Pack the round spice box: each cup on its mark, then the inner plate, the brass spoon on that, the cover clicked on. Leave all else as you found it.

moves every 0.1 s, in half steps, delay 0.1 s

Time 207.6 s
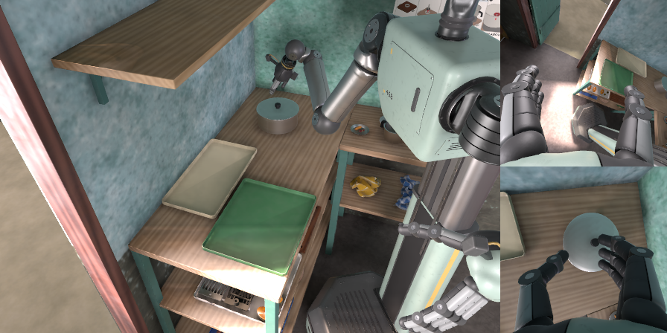C540 R523693613471587540552479583047t500467645i523530646m500531647r477531646e563678523 L559619329428563529515473595126t500576645i523426647m500426647r477426647e678600333

hold
hold
hold
hold
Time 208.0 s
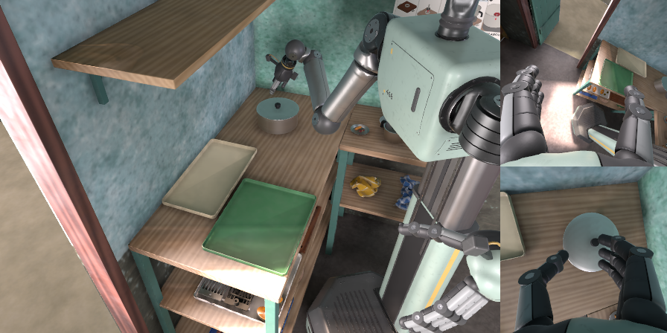C540 R523693613471587540552479583047t500467645i523530646m500531647r477531646e563678523 L559619329428563529515473595126t500576645i523426647m500426647r477426647e678600333

hold
hold
hold
hold
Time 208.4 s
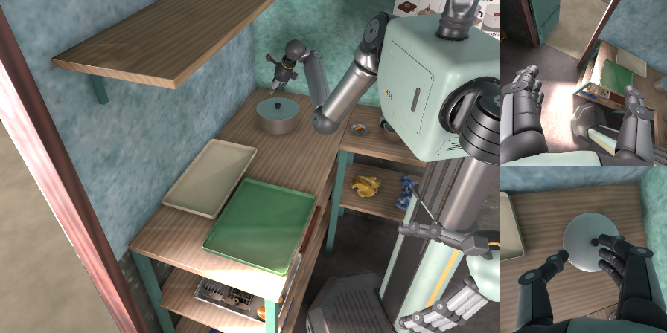C540 R523693613471587540552479583047t500467645i523530646m500531647r477531646e563678523 L559619329428563529515473595126t500576645i523426647m500426647r477426647e678600333

done
